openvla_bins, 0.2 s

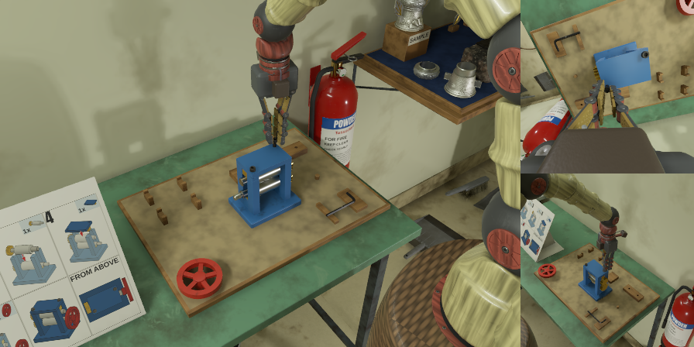R 33 -91 1151, 2 75 66, -94 24 -25, 10. Base. Camera 880, -2 -76 -65

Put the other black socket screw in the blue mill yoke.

128 131 131 128 128 128 0 128 128 128
